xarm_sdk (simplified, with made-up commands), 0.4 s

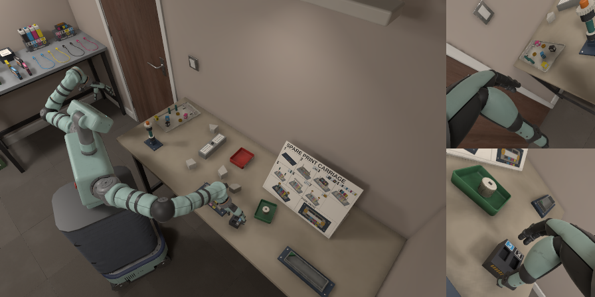R 562 -508 54, 0 0 -100, 49 -87 0, 67, tips 13 0 104, 18 79 105, 3 79 105. L 220 496 255, 0 0 -100, -100 0 0, 81, tips 13 10 103, 18 -89 104, 3 -90 105. Base. Camera 193 -1078 1314, 32 59 -74, 87 -48 -1
right.set_servo_cartesian([561.6, -508.1, 54.0, -179.9, 0.1, 29.5])
right.set_gripper_position(703)
right.move_thumb(12.6, -0.2, 104.4)
right.move_index(17.9, 78.9, 105.3)
right.move_middle(3.4, 79.2, 105.3)
left.set_servo_cartesian([220.2, 496.5, 254.6, 179.9, -0.1, -90.1])
left.set_gripper_position(850)
left.move_thumb(12.7, 10.3, 103.3)
left.move_index(17.8, -89.0, 104.3)
left.move_middle(3.5, -89.5, 105.3)
base.move(0.0, 0.0, 0.0)

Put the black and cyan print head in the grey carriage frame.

right.set_servo_cartesian([560.5, -508.8, 32.5, -179.9, 0.1, 29.1])
right.set_gripper_position(705)
right.move_thumb(12.7, -1.0, 104.3)
right.move_index(17.9, 78.9, 105.2)
right.move_middle(3.4, 79.6, 105.3)
left.set_servo_cartesian([219.9, 496.5, 254.7, 179.9, -0.2, -90.1])
